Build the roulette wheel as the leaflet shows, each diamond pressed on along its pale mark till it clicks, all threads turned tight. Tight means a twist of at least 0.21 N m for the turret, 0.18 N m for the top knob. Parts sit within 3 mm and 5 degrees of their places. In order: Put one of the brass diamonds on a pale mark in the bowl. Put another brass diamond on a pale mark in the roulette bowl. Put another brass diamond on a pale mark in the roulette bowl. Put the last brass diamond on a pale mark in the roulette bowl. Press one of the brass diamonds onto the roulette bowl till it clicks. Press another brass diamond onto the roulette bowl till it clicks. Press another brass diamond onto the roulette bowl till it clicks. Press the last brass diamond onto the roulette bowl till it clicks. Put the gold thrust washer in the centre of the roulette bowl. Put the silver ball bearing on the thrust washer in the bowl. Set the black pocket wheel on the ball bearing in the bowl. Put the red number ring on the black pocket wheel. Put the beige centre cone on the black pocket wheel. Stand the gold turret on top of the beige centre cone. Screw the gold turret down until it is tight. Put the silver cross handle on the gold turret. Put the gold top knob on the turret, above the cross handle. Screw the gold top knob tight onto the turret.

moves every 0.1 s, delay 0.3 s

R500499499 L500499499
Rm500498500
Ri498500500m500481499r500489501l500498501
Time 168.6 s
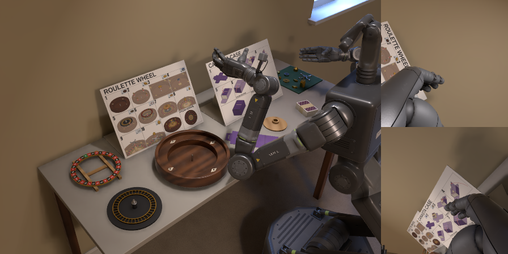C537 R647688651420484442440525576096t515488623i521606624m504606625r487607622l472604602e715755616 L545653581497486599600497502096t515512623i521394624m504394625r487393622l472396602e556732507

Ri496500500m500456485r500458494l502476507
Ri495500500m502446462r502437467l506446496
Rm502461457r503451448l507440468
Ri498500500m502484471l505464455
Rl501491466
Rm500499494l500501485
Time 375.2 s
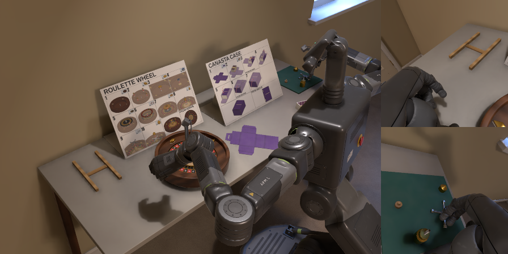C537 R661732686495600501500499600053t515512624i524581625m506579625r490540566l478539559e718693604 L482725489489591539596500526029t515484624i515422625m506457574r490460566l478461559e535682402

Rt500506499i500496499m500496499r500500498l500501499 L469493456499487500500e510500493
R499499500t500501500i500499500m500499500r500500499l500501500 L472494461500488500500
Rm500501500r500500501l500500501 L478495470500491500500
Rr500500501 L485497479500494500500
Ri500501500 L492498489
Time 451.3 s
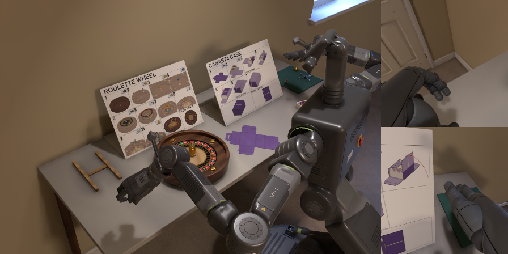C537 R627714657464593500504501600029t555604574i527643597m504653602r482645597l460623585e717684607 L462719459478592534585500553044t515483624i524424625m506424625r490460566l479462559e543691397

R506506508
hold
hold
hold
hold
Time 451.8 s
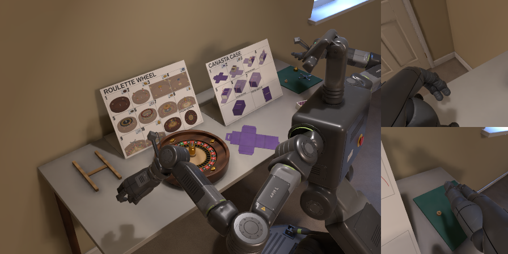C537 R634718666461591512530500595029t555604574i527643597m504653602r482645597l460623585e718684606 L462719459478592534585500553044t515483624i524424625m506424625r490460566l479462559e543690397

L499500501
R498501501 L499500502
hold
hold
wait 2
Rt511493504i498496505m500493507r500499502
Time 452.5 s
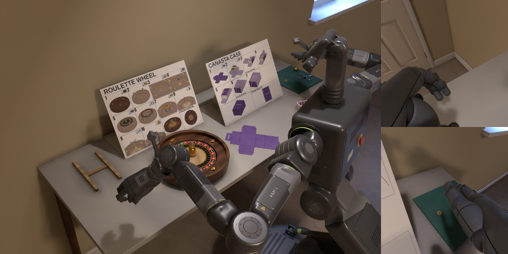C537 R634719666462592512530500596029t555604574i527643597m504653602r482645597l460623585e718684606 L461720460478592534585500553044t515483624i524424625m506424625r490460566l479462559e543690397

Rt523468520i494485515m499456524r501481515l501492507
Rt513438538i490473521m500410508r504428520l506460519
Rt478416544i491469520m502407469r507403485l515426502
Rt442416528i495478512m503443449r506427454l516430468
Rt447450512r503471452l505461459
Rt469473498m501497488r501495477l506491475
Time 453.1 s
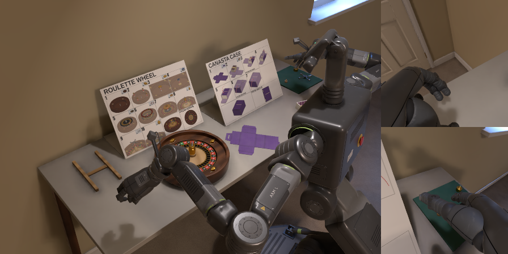C537 R634719666461592512530500596027t575558604i518622616m503578621r485592620l466595602e718684606 L462720460478592534585500553044t515483624i524424625m506424625r490460566l479462559e543690397

Rt489490497m500499497r501499494l504501491
R500501501500501500500t496501500i500497501m500500499r500500498l502501496
R506504507t498510501i500492502r500500499
R514508514500501500500t499514501i499487502
R523513524500501501500t500511500i500486501
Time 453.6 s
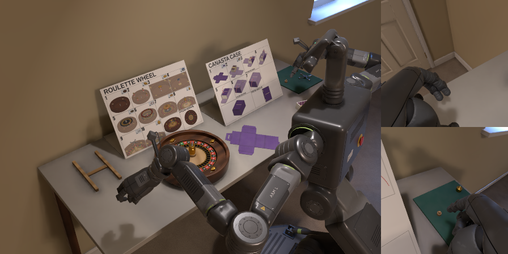C537 R634719666461592512530500596070t516489624i516606624m506543575r490540567l478539561e718684606 L462720460478592534585500553044t515483624i524424625m506424625r490460566l479462559e543690397

R530517531500502501500t500509500i500489500e509503488 L500500501
R534520536501502502500t500510499i500491499e506504490
R536521537501502502500t500511500i500490500e506503491
R537521537501502502500t500510500i500488500e504500494
R537521537501503501500t500499500i500498500e501500499
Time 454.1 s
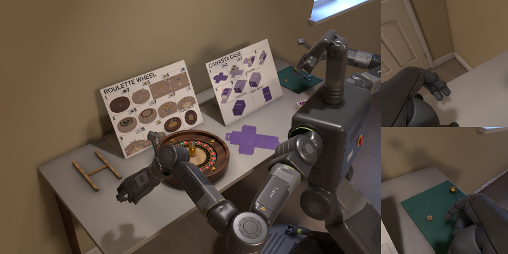C537 R643724676461591513532501595043t515507625i515587626m506544574r490540566l479539560e720684603 L462720460478592534585500553044t515483624i524424625m506424625r490460566l479462559e543690397

R537522537501503501500t500504499i500495499m500500499r500500499l500500499e498500503
R535520537501502501500t500502500i500495500m501500500r500501500l501500500e496500506
R534520535501502501500t500504500i500495500m500500501r500500501e495500507
R530517532501502501500t500504500m500500501r500500501e493501510
R523513525501502501500i500497500m500500499r500500499
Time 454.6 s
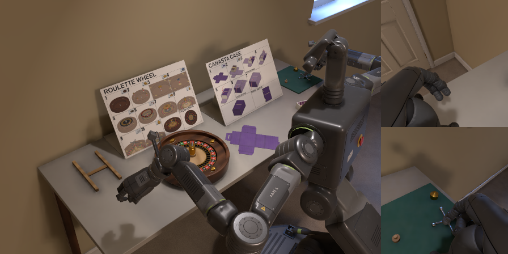C537 R661735694459590515535501594028t515517624i515576625m506544574r490540566l478539559e721685601 L462720460478592534585500553044t515483624i524424625m506424625r490460566l479462559e543690397

R516508518t500501500i500499500m500500499r500500499
R508504509t500502500i500497500
R503501503t500501500i500501500m500500501
hold
hold
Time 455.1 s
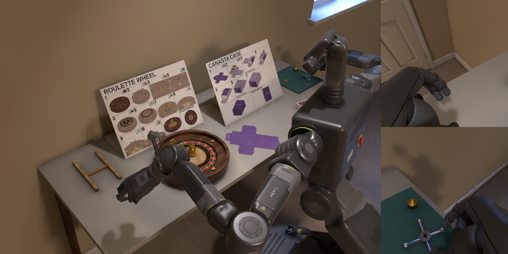C537 R673742707457589517537500593022t515521624i515571625m506544574r490540566l479539560e718685605 L462720460478592534585500553044t515483624i524424625m506424625r490460566l479462559e543690397

hold
R491505503500501500500
R483511506
R479516507
R482516506
R489515503
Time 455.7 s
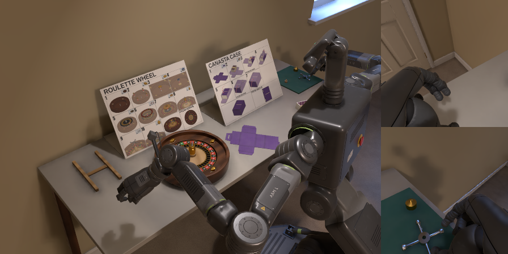C537 R672743707458589517538500593021t515522624i515572625m506544575r490540566l479539560e718685606 L462720460478592534585500553044t515483624i524424625m506424625r490460566l479462559e543690397

R495512501
R500507500
hold
hold
R499500500t499500500
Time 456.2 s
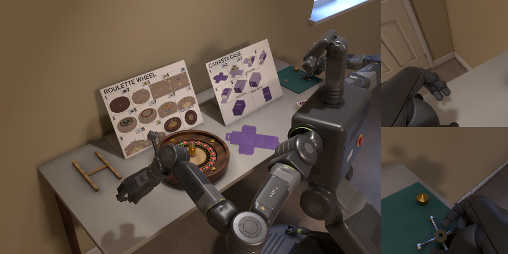C537 R666751709458589517538500592021t515522624i515572625m506544575r490540566l479539560e713684612 L462720460478592534585500553044t515483624i524424625m506424625r490460566l479462559e543690397

hold
Rt499505500i499495500
hold
Ri500495500
Rt499504500i500494500
Rt499504500i500494500
Rt499504500i500494500
Rt500505500i501493500
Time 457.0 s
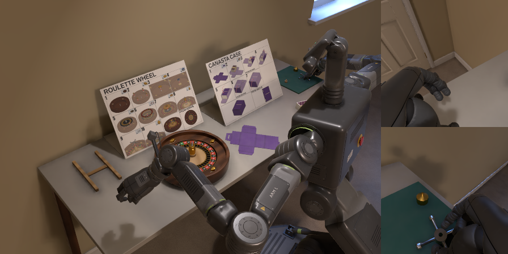C537 R666751709458589517538500592015t515526624i515569626m506544575r490540566l479539560e713684612 L462720460478592534585500553044t515483624i524424625m506424625r490460566l479462559e543690397

Rt500505500i501498500
Rt500503499i501495499m500500499
Rt500507498i501491497m500500498r500500499l500500498
Rt501511496i502487495m500500497r500500497l500500497
Ri501489497m500500497
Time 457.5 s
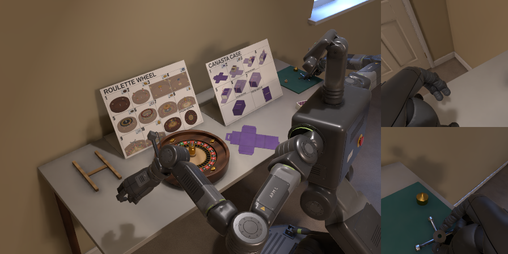C537 R666751709458589517538500592009t515529625i516563626m506544575r490540566l479539560e713684612 L462720460478592534585500553044t515483624i524424625m506424625r490460566l479462559e543690397

R499496500t500512497i501490497m500500497r500500497l501500497
R498487499t500511497i501491497m500500497r500500497
R493479494501499499500t500510497i501492497m500500497l501500498
R485473485501497500500t501506499i501495499m500500497r500500497l500500498e510504489
R476471475500494500500m500500497r500501498l500501498
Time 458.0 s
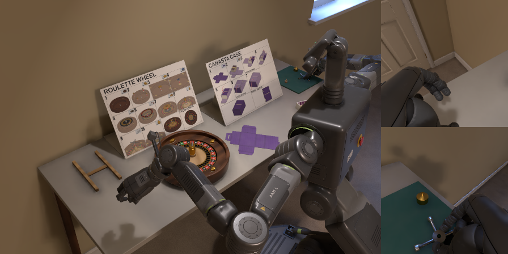C537 R666751709458589517538500592008t515529624i515561626m507544571r490540563l479539557e713684612 L462720460478592534585500553044t515483624i524424625m506424625r490460566l479462559e543690397

R470469468500492500500t501506499i501493498m500500497
R466468465500492500500t501508498i501492497r499501499l500501499
R464468463500491500500t501509498i501491497m500501498r499501498l500501499
R465468463499491500500t501511497i501490497m500501498l500501498e505502493
R465469463499491500500t502512497i502489497r500501498e503502496
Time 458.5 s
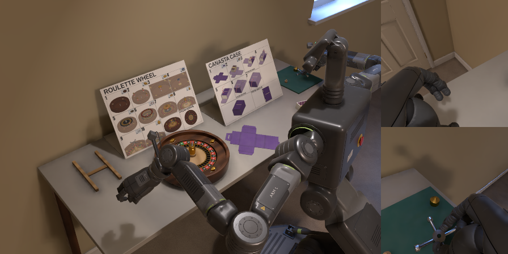C537 R658739701457589515532499595008t515530624i516561626m507544566r490541559l479540553e717685607 L462720460478592534585500553044t515483624i524424625m506424625r490460566l479462559e543690397

R464468463499491500500m500500499r500501499e502502498
R463470463500491500500r500502499e497500503
R462474462500491500500t501511497e495502506
R459477461499491500500
R458480462499491500500
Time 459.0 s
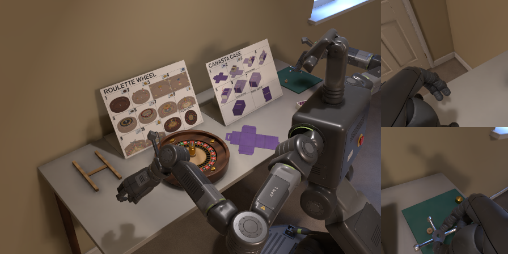C537 R642723682456589509518499598008t516530624i516561626m507545564r490542556l478541551e720685603 L462719460478592534585500553044t515483624i524424625m506424625r490460566l479462559e543690397

R457487461499490500500
R456491461500490500500
R455495462500491500500
R454499462500491500500
R454500462499491500500
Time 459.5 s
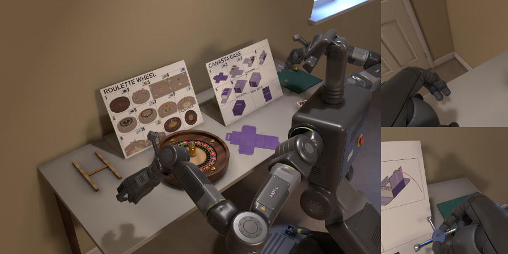C537 R622713663455589502503500600008t516530624i516561626m507545563r490543556l478541551e716684608 L462720460478592534585500553044t515483624i524424625m506424625r490460566l479462559e543690397

R454501462499491500500
R454501462499491500500
R454501463500492501500
R454501462500491501500
R454501461500491500500e448492525
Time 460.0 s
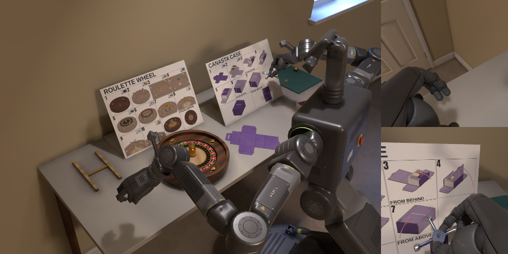C537 R601712644456589495488500599008t516530624i516561626m507545563r490543556l478541551e703682620 L462720460478592534585500553044t515483624i524424625m506424625r490460566l479462559e543690397

R455501461499491500500
R456500460500491500500
R458501460500492500500
R459501458500492500500
R460500457500492500500e439494506
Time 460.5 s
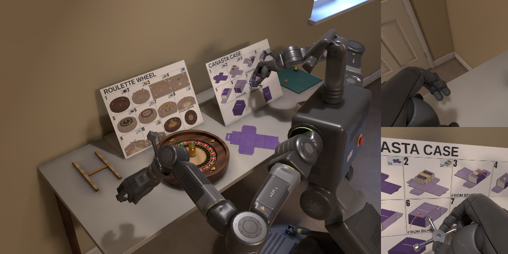C537 R578713624456589488474500597008t516530624i516561626m507545563r490543556l478541551e680679633 L461720460478592534585500553044t515483624i524424625m506424625r490460566l479462559e543690397

R462500455500491500500e440492501
R463500454500491501500e442492497
R465500454500491501500
R466501452499491500500
R466501452499491500500
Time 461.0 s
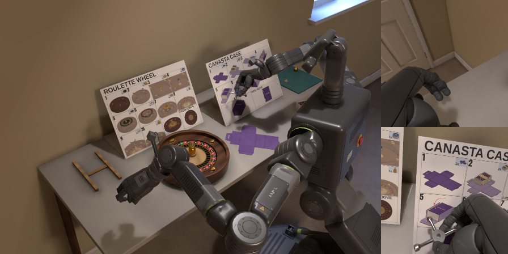C537 R558714603459590483461500592008t516530624i516561626m507545563r490543556l478541551e650676637 L461720460478592534585500553044t515483624i524424625m506424625r490460566l479462559e543690397

R466500452500492500500
R467500453500492501500
R467500453500491501500
R467500453499491501500
R466500452500492500500
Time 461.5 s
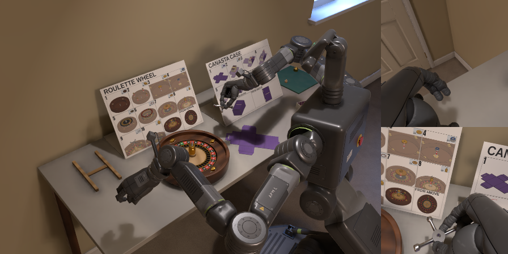C537 R541715579462590476448500585008t516530624i516561626m507545563r490543556l478541551e623675631 L461720460478592534585500553044t515483624i524424625m506424625r490460566l479462559e543690397

R466502452500493500500
R466504452500493500500
R467508456499492501500
R469513460500491501500
R474516469500491501500
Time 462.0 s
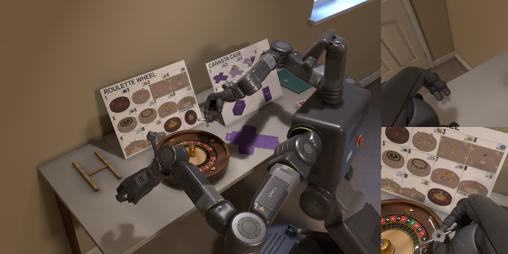C537 R524715556466590472436500577008t516530624i516561626m507545563r490543556l478541551e600675617 L461720460478592534585500553044t515483624i524424625m506424625r490460566l479462559e543690397

R481514478500494501500
R489509488499497501500
R496504495
hold
hold
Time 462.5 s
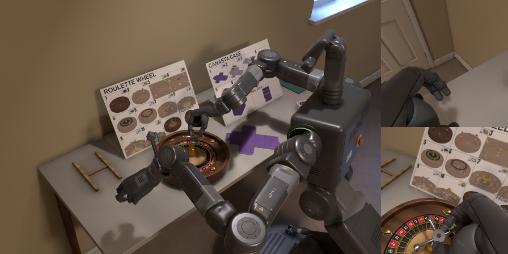C537 R510722538470590467427500568008t516530624i516561626m507545563r490543556l478541551e587678603 L461720460479592534585500553044t515483624i524424625m506424625r490460566l479462559e543690397

hold
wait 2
R503498500
hold
R503497501
R502498501t502511497m500500499
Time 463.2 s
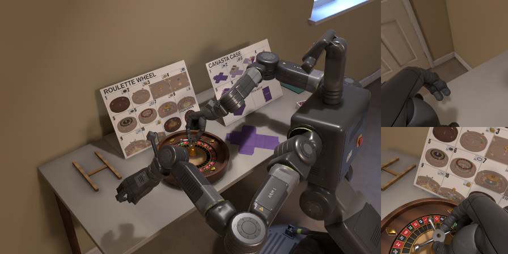C537 R509723536470589466426500568008t516530624i516561626m507545563r490543556l478541551e586680602 L461720460478592534585500553044t515483624i524424625m506424625r490460566l479462559e543690397

hold
hold
R503501501
R504503502
R504506502
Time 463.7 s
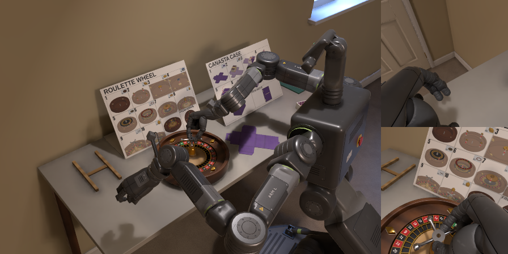C537 R509723536470589466426500568008t516530624i516561626m507545562r490543556l478541551e586679602 L461720460478592534585500553044t515483624i524424625m506424625r490460566l479462559e543690397

R503506501
R502504500
hold
R501499500
hold
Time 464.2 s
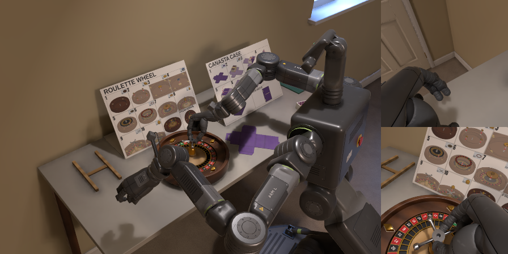C537 R510726537470589466426500568008t516530624i516561626m507545562r490543556l478541551e587681603 L461720460478592534585500553044t515483624i524424625m506424625r490460566l479462559e543690397

hold
R501504500
R502509500
R502511500
R501508501
R501504501
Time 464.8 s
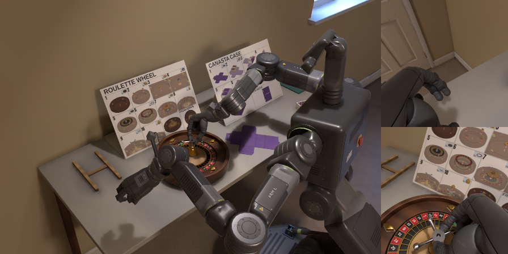C537 R510726537470589466426500568008t516530624i516561626m507545562r490543556l478541551e587681603 L461720460478592534585500553044t515483624i524424625m506424625r490460566l479462559e543690397

hold
hold
Rt500505498i500495498
Rt499500500i500499500
Rt500499500i500501500
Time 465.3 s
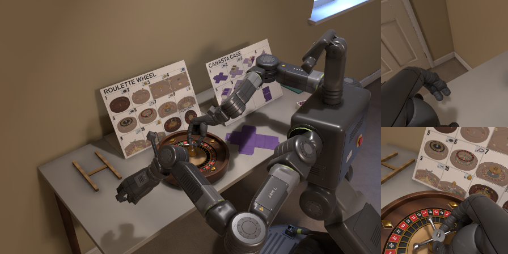C537 R510730537469589466426500568007t517530624i516561626m507545562r490543556l478541551e587683603 L461720460478592534585500553044t515483624i524424625m506424625r490460566l479462559e543690397

Rt500499500i500502500
R501499500t500498500i500502500
Rt500497500i500503500
Rt500494500i500508500m500499504r500498503l500500502
Rt499496500m500499506r500499503l500499503
Rt499498500i499504500m499500507r500498506l501498506
Rm499500506r500500504
Rm500500502r500500502l500500503
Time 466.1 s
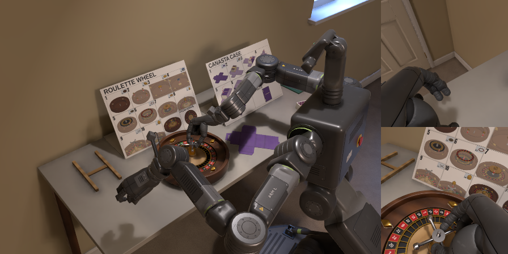C537 R510730537470589466426500568015t516525624i516566626m507545563r490543557l478541552e587683603 L461720460478592534585500553044t515483624i524424625m506424625r490460566l479462559e543690397

R501498500m500500502r500500502l500500502
R502494500m500500502r500500502l500500502
R502487501r500500502
R505483505m500500502r500500502
R511483511501500500500m500500502
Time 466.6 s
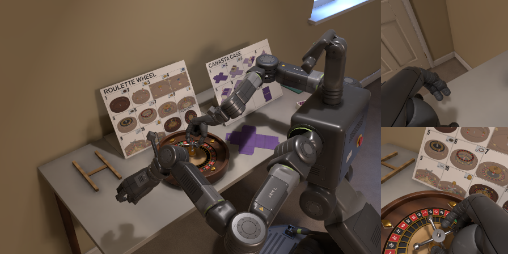C537 R510730537470589466426500568019t515523624i515571626m506544571r490541563l478539558e587683603 L461720460478592534585500553044t515483624i524424625m506424625r490460566l479462559e543690397

R514487514r500499501
R514491513
R509494509
hold
hold
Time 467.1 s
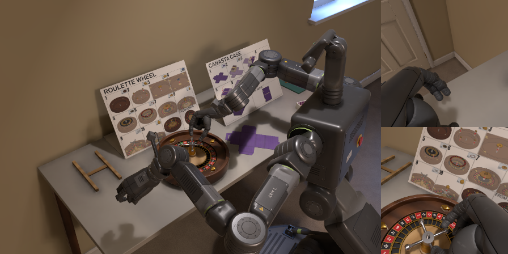C537 R514724541470589467426500568019t515523624i515571626m506543574r490541566l478539559e589679606 L461720460478592534585500553044t515483624i524424625m506424625r490460566l479462559e543690397

hold
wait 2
Rt499497501i501505501m500500504
Rt499486502i502516502m499503521
Rt500474500i505525500m498525542
Rt500471498i506527497m497549544
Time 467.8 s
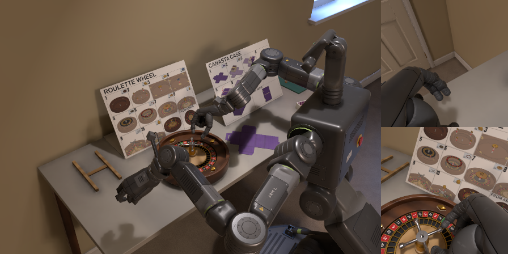C537 R515723542470590467426500568019t515523624i515571626m506543574r490540566l478539559e591679608 L461720460478592534585500553044t515483624i524424625m506424625r490460566l479462559e543690397

Rt500479497i507519497m501549527
Ri504509498m502535506
Rm502519499
Rm501510499
hold
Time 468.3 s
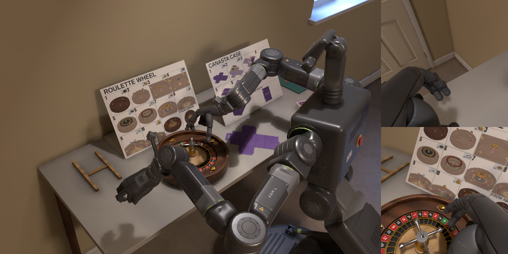C537 R515723542470590467426500568089t515491624i522603625m504587626r490540566l478539559e591679608 L461720460478592534585500553044t515483624i524424625m506424625r490460566l479462559e543690397

hold
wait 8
R509497509500501499500t500507501i500494501m500497500
R517494519500502499500t500512501i500488501m500491500
R526491532501503499500t500515501i500486501m500487500
R532489539501504498500t500513500i500488500m500488500
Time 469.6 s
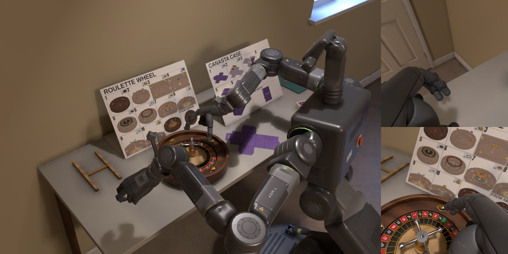C537 R515723542470590467426500568096t515488623i524606624m506606625r490540566l478539559e591679608 L461720460478592534585500553044t515483624i524424625m506424625r490460566l479462559e543690397

R536488544502505497500t500512500i500489500m500488500
R537487545502505497500t500514500i500489500m500488500
R538487546502505497500t500512500i500489500m500488500
R538487546502505497500t500504500i500495500m500489500
R539487547502506497500t500502500i500495500m500495500
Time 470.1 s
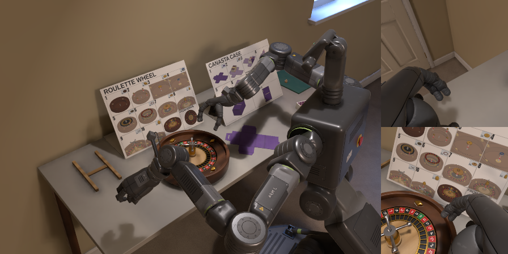C537 R527719557470591470430501572065t515508624i523586626m506589625r490540566l478539559e603676619 L461720460478592534585500553044t515483624i524424625m506424625r490460566l479462559e543690397

R538488546502506497500t500499500i500499500m500501500
R538488546501505497500t501505499i500496499m500499499r500500499l501500499e553494516
R538487546502505497500t500501500i500499500m500498500r500500501l501500500e555493513
R538487547502505497500t500502500i500498500m500499500r500500501e557497510
R538487546502505497500t500505500i500497500m500497500r500500499l500500499e556500506
